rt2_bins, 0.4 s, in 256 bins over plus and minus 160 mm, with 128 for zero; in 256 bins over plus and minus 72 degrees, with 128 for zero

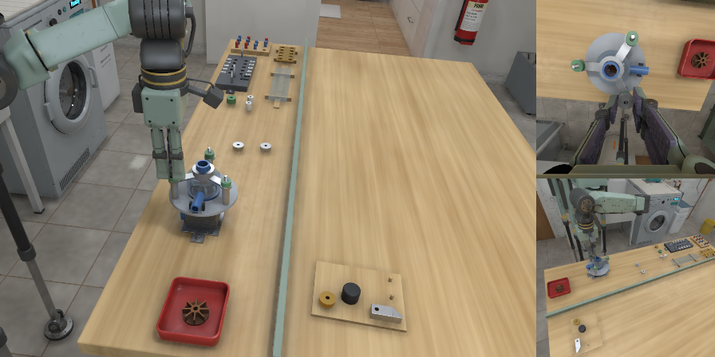R 582 -252 990, 0 0 -100, -17 -99 0, 23. Camera 617 -852 1413, 17 78 -60, 98 -16 6

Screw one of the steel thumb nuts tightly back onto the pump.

0 128 128 128 128 128 38 255
